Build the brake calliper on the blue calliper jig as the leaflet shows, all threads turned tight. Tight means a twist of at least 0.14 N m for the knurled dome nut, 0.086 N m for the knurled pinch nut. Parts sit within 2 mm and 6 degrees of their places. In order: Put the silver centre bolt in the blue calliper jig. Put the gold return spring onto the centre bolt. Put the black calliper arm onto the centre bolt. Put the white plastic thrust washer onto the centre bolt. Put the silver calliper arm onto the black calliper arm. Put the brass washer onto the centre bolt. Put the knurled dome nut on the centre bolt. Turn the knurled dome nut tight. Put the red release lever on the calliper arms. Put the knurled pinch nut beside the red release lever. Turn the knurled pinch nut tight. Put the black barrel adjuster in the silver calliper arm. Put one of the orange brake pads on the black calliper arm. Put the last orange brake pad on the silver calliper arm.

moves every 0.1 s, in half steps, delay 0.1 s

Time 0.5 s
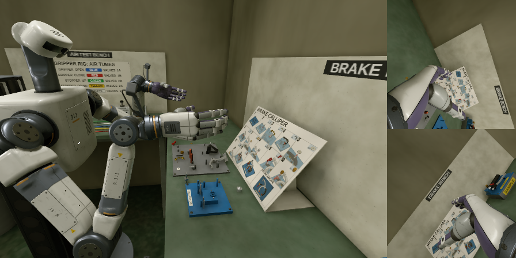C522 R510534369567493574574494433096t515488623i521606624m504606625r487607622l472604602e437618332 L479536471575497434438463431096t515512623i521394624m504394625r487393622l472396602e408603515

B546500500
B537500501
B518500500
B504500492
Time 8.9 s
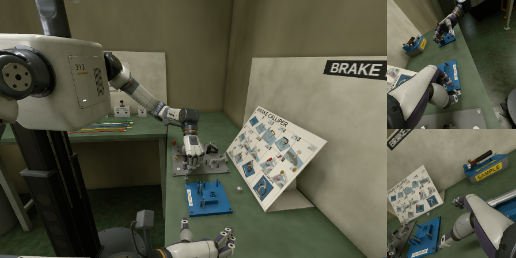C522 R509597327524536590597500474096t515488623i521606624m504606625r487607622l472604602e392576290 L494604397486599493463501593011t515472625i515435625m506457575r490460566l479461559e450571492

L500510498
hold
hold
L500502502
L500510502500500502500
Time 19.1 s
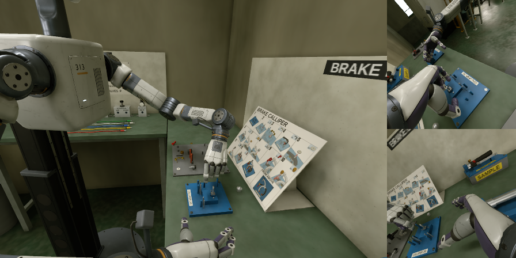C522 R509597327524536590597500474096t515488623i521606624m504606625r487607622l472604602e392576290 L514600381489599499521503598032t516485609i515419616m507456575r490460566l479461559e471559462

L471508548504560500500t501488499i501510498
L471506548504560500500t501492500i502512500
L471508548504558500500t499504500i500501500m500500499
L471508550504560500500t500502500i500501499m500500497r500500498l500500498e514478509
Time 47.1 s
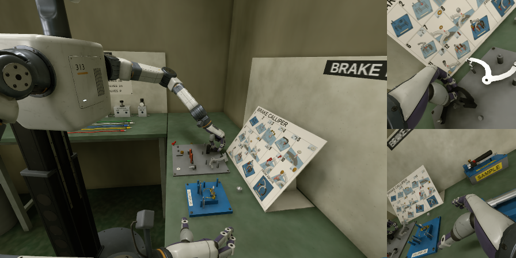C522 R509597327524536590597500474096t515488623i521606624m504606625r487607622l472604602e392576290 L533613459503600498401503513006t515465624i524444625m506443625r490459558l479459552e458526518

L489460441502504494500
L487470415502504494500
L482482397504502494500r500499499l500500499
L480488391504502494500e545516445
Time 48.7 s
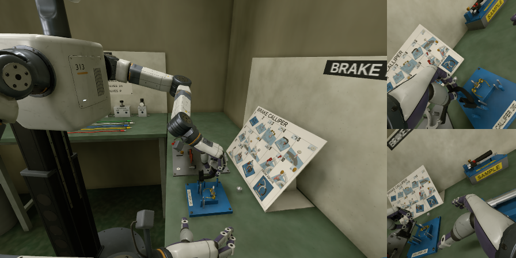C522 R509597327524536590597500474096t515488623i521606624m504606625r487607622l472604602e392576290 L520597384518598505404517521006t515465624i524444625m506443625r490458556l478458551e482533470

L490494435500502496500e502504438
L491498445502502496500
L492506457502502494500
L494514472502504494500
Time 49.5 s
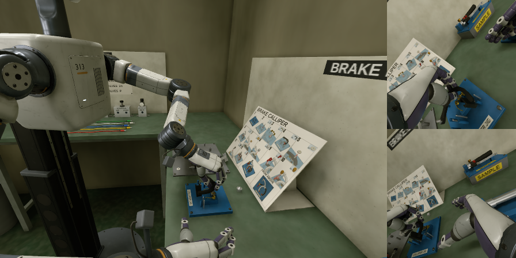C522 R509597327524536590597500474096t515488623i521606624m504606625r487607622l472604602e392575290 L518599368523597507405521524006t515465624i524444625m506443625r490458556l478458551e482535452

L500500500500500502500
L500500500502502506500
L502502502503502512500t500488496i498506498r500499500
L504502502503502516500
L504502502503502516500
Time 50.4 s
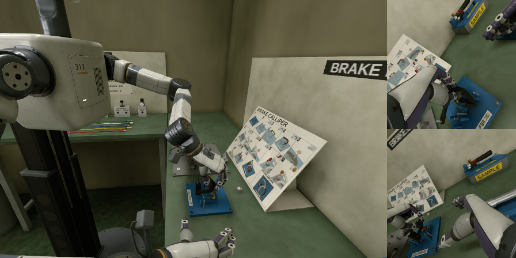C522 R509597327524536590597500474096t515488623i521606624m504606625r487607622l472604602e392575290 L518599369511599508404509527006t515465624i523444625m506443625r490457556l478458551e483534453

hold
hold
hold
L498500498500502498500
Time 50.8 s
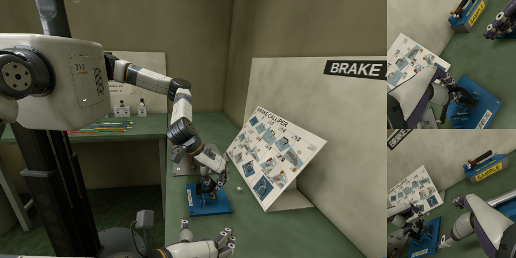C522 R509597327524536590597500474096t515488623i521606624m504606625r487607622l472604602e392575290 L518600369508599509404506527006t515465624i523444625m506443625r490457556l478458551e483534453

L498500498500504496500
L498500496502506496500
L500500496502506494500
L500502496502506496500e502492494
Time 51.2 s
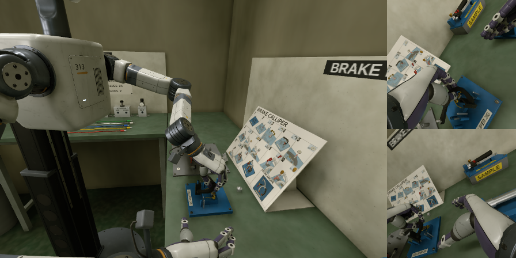C522 R509597327524536590597500474096t515488623i521606624m504606625r487607622l472604602e392575290 L518600368511599510405508530006t515465624i523444625m506443625r490457556l478458551e483534453

L500506498
L500508498
L500510500
L500510500
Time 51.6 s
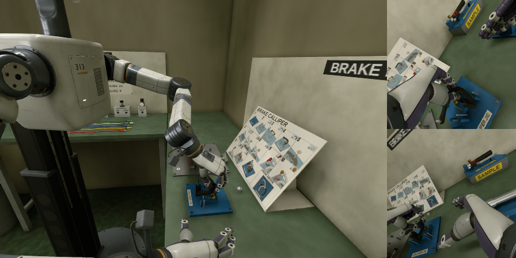C522 R509597327524536590597500474096t515488623i521606624m504606625r487607622l472604602e392575290 L518601368513599510406509532006t515465624i523444625m506443625r490457556l478458551e483533452

L500510500
L500510500
L500510500
L500510500
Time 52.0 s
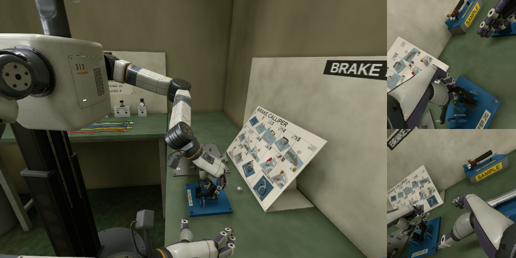C522 R509597327524536590597500474096t515488623i521606624m504606625r487607622l472604602e392575290 L518603368513599510406509532006t515465624i523444625m506443625r490457556l478458551e482535451

L500510500
L500510500
L500510500
L500510500
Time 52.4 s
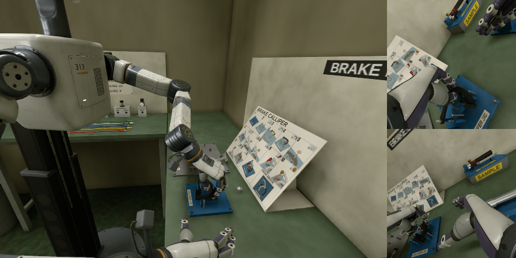C522 R509597327524536590597500474096t515488623i521606624m504606625r487607622l472604602e392575290 L518605368512599510406509532006t515465624i523444625m506443625r490457556l478458551e482536451

L500510500
L500510500
L500510500
L500508500
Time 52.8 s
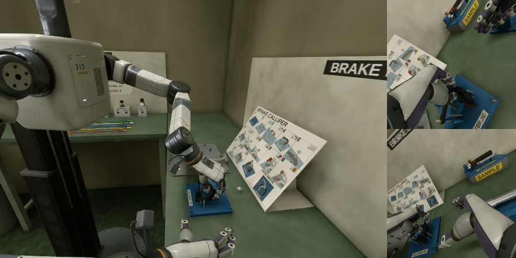C522 R509597327524536590597500474096t515488623i521606624m504606625r487607622l472604602e392575290 L518607368513599510406509532006t515465624i523444625m506443625r490457556l478458551e481537451

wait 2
Lt500494498i500503499m500502499
Lt500501500i500501500m500501500
Lt500502500i500498500m500498500
Lt500504500i500496500m500496500
Li500496500m500496500
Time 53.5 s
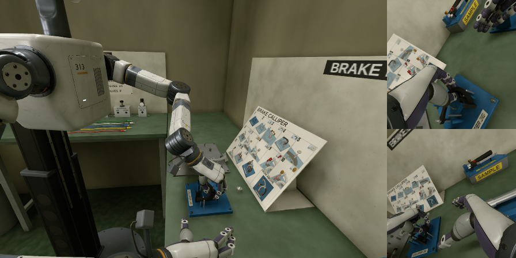C522 R509597327524536590597500474096t515488623i521606624m504606625r487607622l472604602e392575290 L518608368512599510406509532010t515467624i523443626m506442625r490457556l478458551e481538451

Lt500502500i500496500
Li500497500r500500503l500501501
Lm500499500r500502506l501502505
L500494500r500501504l501502504
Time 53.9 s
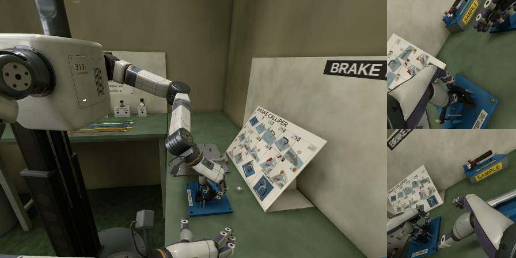C522 R509597327524536590597500474096t515488623i521606624m504606625r487607622l472604602e392575290 L518608368512599510406509532016t515469624i523438626m506438625r490457558l478459551e481538451

L500484500r500502506l501502504
L500470500l500501505
L500460502r500502503e510474505
L500466502r500500502
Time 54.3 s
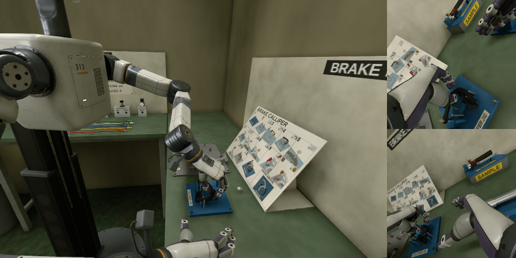C522 R509597327524536590597500474096t515488623i521606624m504606625r487607622l472604602e392575290 L518604368513599510406509532017t515469624i524437626m506438625r490460564l478462558e482536451

L500480500
L498496498500500500500r500500501
hold
hold
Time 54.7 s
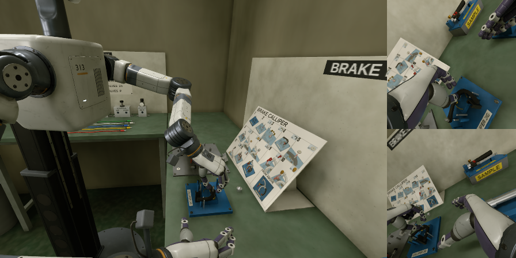C522 R509597327524536590597500474096t515488623i521606624m504606625r487607622l472604602e392576290 L518600368513599510406509532017t515469624i524437626m506437625r490460566l478461559e483533452

hold
Lt500504501i500494501m500503498
Lt500517503i498480503m499514486
Lt500532501i496467501m499520467
Lt500536498i493466497m499515456
Lt501527496i495477495m501504466
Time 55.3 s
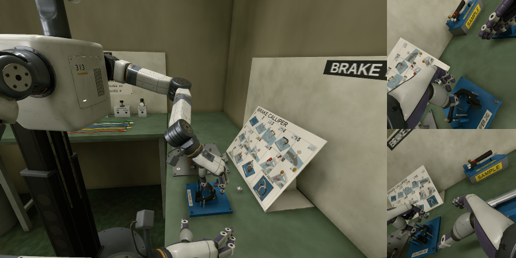C522 R509597327524536590597500474096t515488623i521606624m504606625r487607622l472604602e392576290 L518600368513599510406509532036t514486627i522417629m505452609r490460566l478461559e483533452

Li496489497m501499483
Lm501499495
hold
L500498502t500495501i499505501m500500499
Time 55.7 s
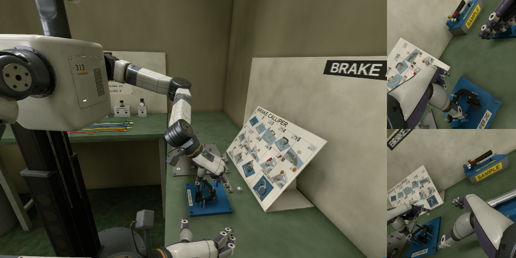C522 R509597327524536590597500474096t515488623i521606624m504606625r487607622l472604602e392576290 L518600368513599510406509532071t515512623i516395624m506457575r490460566l478461559e483533452

L495492512498500502500t500485501i499512501
L487484523498502504500t500485500i500512501
L474490541496502506500t500488496i500508499
L463500558496502506500t500490490i500508490
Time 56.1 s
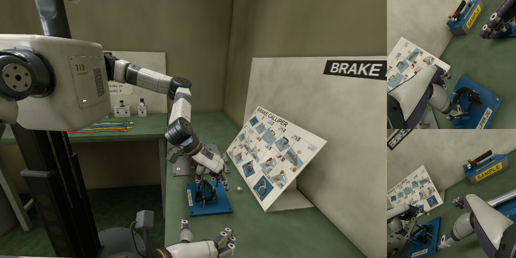C522 R509597327524536590597500474096t515488623i521606624m504606625r487607622l472604602e392576290 L518600369512599509405508532056t515502625i515405626m506457574r490460566l478461559e483533455

L451510575496502506500t500488484i500510485e495498580
L447512583498504506500t501490486i501510484
L443514589498504506500t501488491i501510490
L441516589498502506500t501490497i501510496
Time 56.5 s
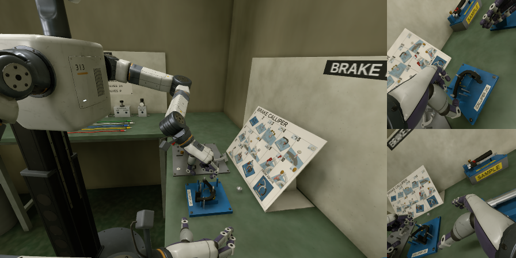C522 R509597327524536590597500474096t515488623i521606624m504606625r487607622l472604602e392576290 L508600383508599506406506534031t516485609i516420612m506457574r490460566l478461559e482532470

L441516591496502508500t501489499i501510499
L443516587496502508500t499501500i500501500e467500590
L447514583498502506500t500500499i501502499m500500498r500500498l501499498e465496586
L452512573498504506500t500497500i500504500m500499500r500500501l501500500e463494576
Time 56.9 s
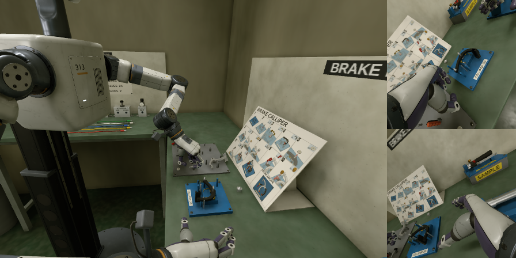C522 R509597327524536590597500474096t515488623i521606624m504606625r487607622l472604602e392576290 L496603401504600503406503535015t517474606i517431608m506457574r490460566l478461559e476534489

L456516564t500502500i500504500m500499500r500499500e464498566
L463520556498502506500t500499501i500503501m500500501r500500501l500500501e465500558
L471526544498502506500t500499500i500501500e469504542
L482530531t501495499i501503499m500500498r500500498l500499499e476508531
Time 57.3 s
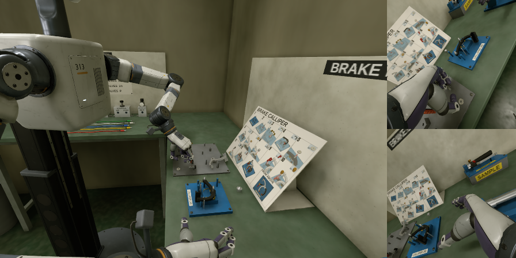C522 R509597327524536590597500474096t515488623i521606624m504606625r487607622l472604602e392576290 L487606414501600501407501537016t517476606i517434608m506456574r490460566l479461559e469533503

L491532515498502504500t500500499i500502499m500500501r499500500l501500500e485510515
L498528506t500498499i500503499m500500499r500500499l500500499e494510504
L500516502t500501500i499500500m500500501r500500501l500500501
Lt500497500i500502500m500500499r500500499l500500499
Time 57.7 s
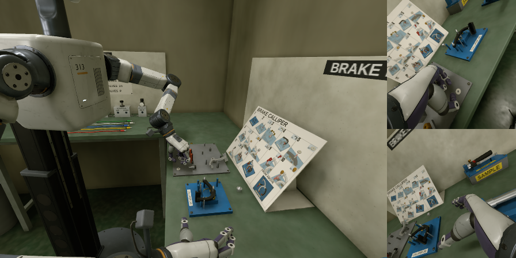C522 R509597327524536590597500474096t515488623i521606624m504606625r487607622l472604602e392576290 L484612418499600500407499538011t517473606i518436607m506457574r490460565l479461559e465535507

Lt501500501i500498501m500500501r500500501l500500501
L500500500
hold
L500504498
L500508498
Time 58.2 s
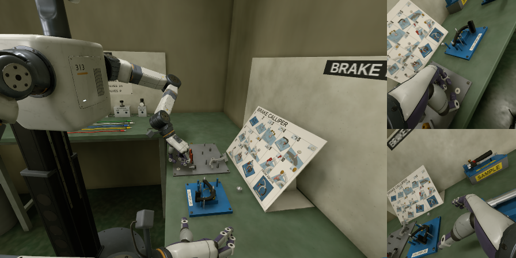C522 R509597327524536590597500474096t515488623i521606624m504606625r487607622l472604602e392576290 L484612418499600500407499538011t518472606i518435608m506457574r490460566l478461560e465536507

L500512498
L500512500500500498500
L498512500
L500512500
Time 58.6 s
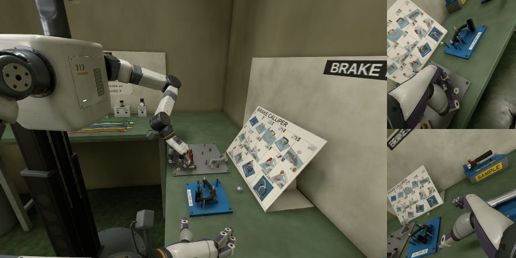C522 R509597327524536590597500474096t515488623i521606624m504606625r487607622l472604602e392576290 L484614418499600500407499538011t518472606i518434608m506457574r490460566l478461560e465537506

L500512498
L500512498
L500512500
L500514500
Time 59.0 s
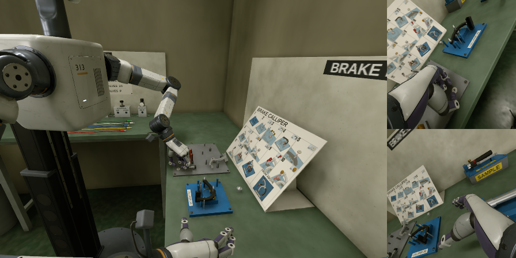C522 R509597327524536590597500474096t515488623i521606624m504606625r487607622l472604602e392576290 L484617418499600500407499538011t518472606i518434608m506457574r490460566l478461560e465538506

L500512500
L500512500
L500512500
hold
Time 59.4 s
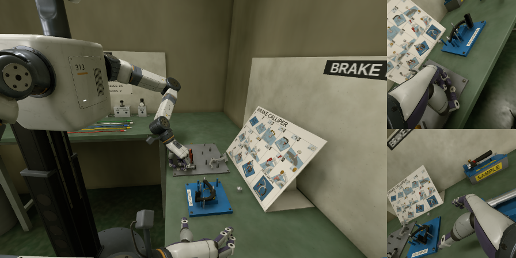C522 R509597327524536590597500474096t515488623i521606624m504606625r487607622l472604602e392576290 L484619418499600500407499538011t518472606i518434608m506457574r490460566l478461560e465540505

L500498500
hold
L500500500i499500501
hold
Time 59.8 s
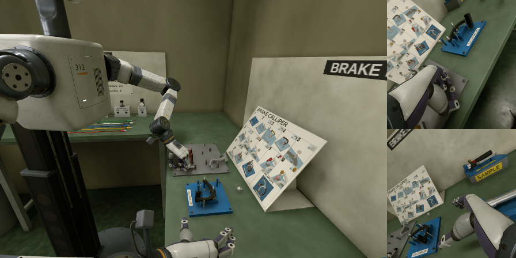C522 R509597327524536590597500474096t515488623i521606624m504606625r487607622l472604602e392576290 L484619418499600500407500538011t518472606i518434608m506457574r490460566l478461560e465540505

hold
hold
Lt500495500i501505500
hold
Li501505500
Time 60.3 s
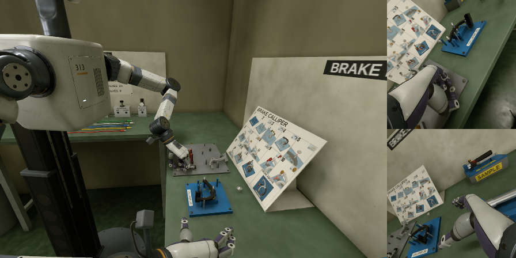C522 R509597327524536590597500474096t515488623i521606624m504606625r487607622l472604602e392576290 L484619418499600500407500538008t518470607i518437608m506457574r490460566l478461560e465540505

Lt500498500i501505500
Li500505500
Lt500502499i500501499
Lt500499498i500502498m500500499r500500498l501500499
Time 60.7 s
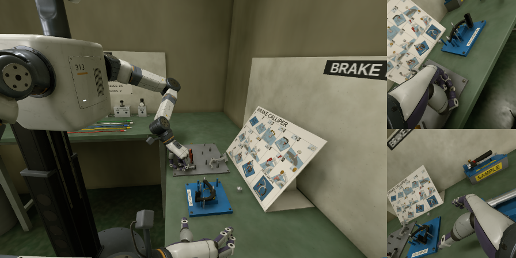C522 R509597327524536590597500474096t515488623i521606624m504606625r487607622l472604602e392576290 L484619418499600500407500538004t518468607i518442608m506457574r490460566l478461560e465540505

Lt500497498m500500497r500500497l501500497
L500502500i500503499
Lm500500497r500500497l501500497
L500504500i501504499m500500497r500500497l500500498
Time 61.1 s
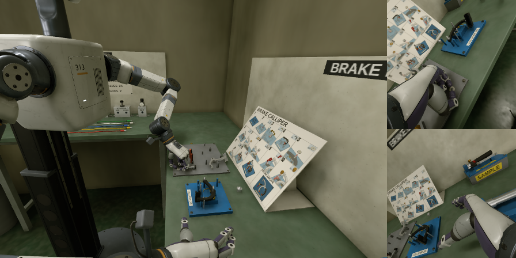C522 R509597327524536590597500474096t515488623i521606624m504606625r487607622l472604602e392576290 L484620418499600500407500538004t518468606i518441607m506456572r490460563l479461557e464540505

Lm500500497l500500498
Lm500500497r500500497l500500498
L500502500
Lm500500497r500499498l500499498
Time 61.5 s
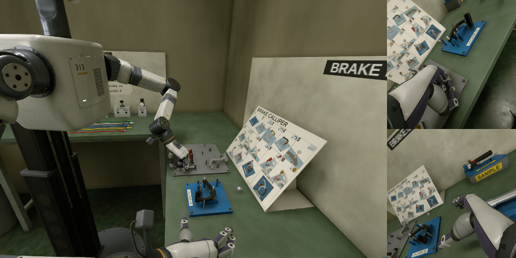C522 R509597327524536590597500474096t515488623i521606624m504606625r487607622l472604602e392576290 L484619418500600500407500538004t518467606i519441608m506456568r490460560l479461554e464540505

hold
hold
L500486498502498500500m500499499r499499499l500499499
L504470494502494500500
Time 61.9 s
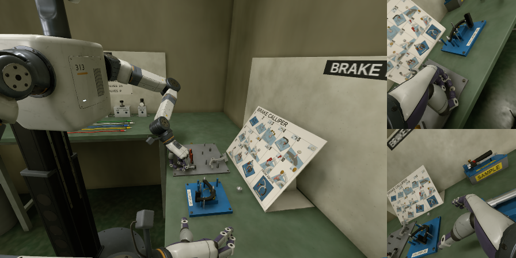C522 R509597327524536590597500474096t515488623i521606624m504606625r487607622l472604602e392576290 L484619418499600500407500538004t518467607i519441608m506456565r490459558l478460553e464540505

L520460473500492500500
L537464454500490500500
L552466433500490498500e544492434
L559468423500490498500e547490425
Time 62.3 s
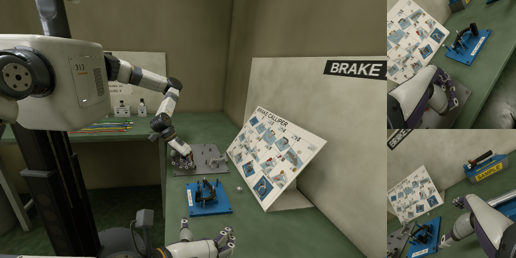C522 R509597327524536590597500474096t515488623i521606624m504606625r487607622l472604602e392576290 L489612412500600500405499532004t518467606i519441608m506455565r490459558l478459552e468539501

L561466419500490500500e545488417
L561466419500490500500
L563464418500490500500
L561468419500490500500
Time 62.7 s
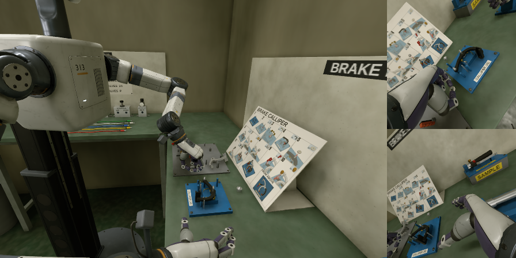C522 R509597327524536590597500474096t515488623i521606624m504606625r487607622l472604602e392576290 L501606396500600500403500526004t518467606i519441608m506455565r490459558l478459552e477537486

L556470427500490498500
L552472431500492498500e518486425
L548476439500492498500e514486431
L541484446500492500500e510490438
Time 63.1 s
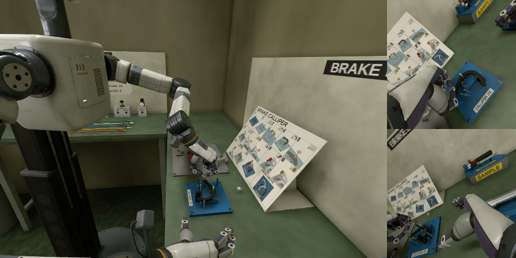C522 R509597327524536590597500474096t515488623i521606624m504606625r487607622l472604602e392576290 L512600381500600501402500519004t518467606i519441608m506455565r490459558l478459552e481535470

L535498456500492500500
L526512467500492498500
L515524483500494498500
L504526494
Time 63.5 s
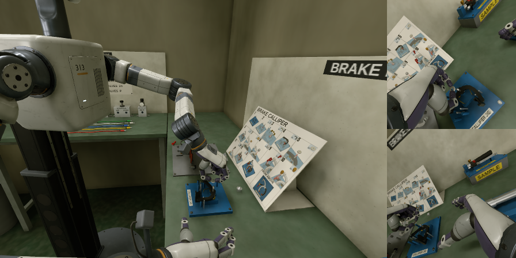C522 R509597327524536590597500474096t515488623i521606624m504606625r487607622l472604602e392576290 L519600373500600501401500514004t518467606i519441608m506455565r490459558l478459552e483535459

L500516500498498500500
hold
hold
hold
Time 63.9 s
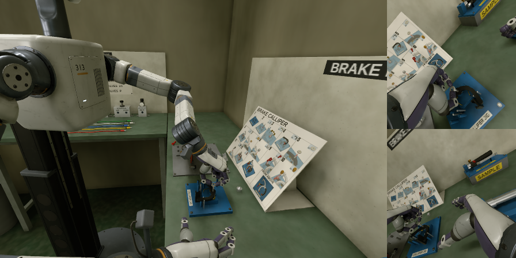C522 R509597327524536590597500474096t515488623i521606624m504606625r487607622l472604602e392576290 L519603373500600500401500513004t518467606i519441608m506455565r490459558l478459552e482537457

L500500500498500498500
L500502500496500498500i500505497r500499499
L500504500492500498500
L500504500492500498500
L500504500492500498500
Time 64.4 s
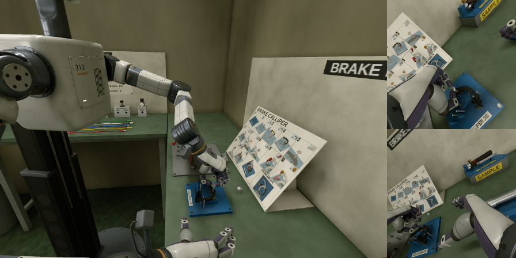C522 R509597327524536590597500474096t515488623i521606624m504606625r487607622l472604602e392576290 L519603373501600498401502513004t518467607i518441608m506455565r490458557l478459552e482538458

L500506500
L500510500
L500512500
L500512500
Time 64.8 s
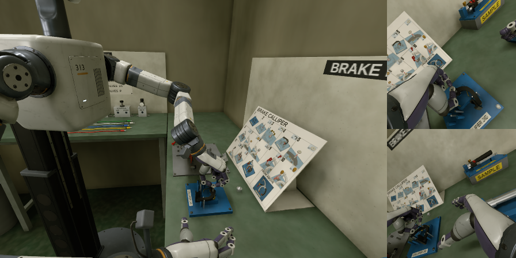C522 R509597327524536590597500474096t515488623i521606624m504606625r487607622l472604602e392576290 L519604373502600494401503513004t518467607i518441608m506455565r490458557l478459552e481539460

L500510500
L500510500
L500510500
L502510500
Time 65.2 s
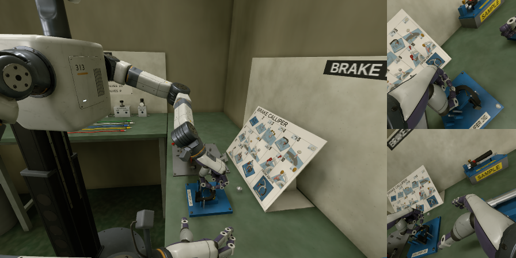C522 R509597327524536590597500474096t515488623i521606624m504606625r487607622l472604602e392576290 L519607373502600494401503513004t518467607i518441608m506455565r490458557l478459552e481541459

L500510500
L500510500
L500510500
L500508500e500498496
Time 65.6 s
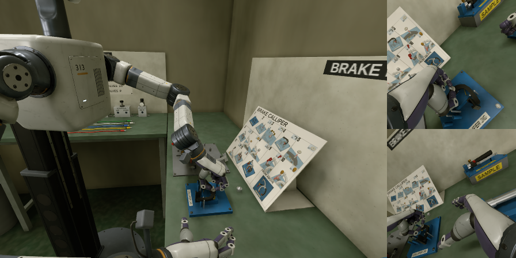C522 R509597327524536590597500474096t515488623i521606624m504606625r487607622l472604602e392576290 L519608373502600494401503513004t518467607i518441608m506455565r490458557l478459552e480542459

hold
hold
hold
Lt500499499i501504498
